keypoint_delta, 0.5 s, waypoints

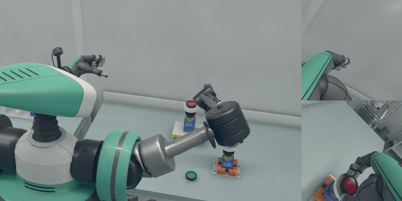R 300 981 1174, 2 100 0, 100 -2 -6, 38, tips 15 21 124, 24 73 126, 6 74 126, -10 41 61, -21 40 55. L -161 752 1302, 96 20 17, 17 1 -98, 96, tips 15 12 123, 21 -106 124, 4 -106 125, -13 -107 122, -28 -104 102. Base. Camera 1126, 1 57 82, 100 -1 0

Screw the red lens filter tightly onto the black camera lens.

R504500495513500441485501559t499493500i500507500m500506499r500500502l500500501 L500500499501499500500499500 B500500500
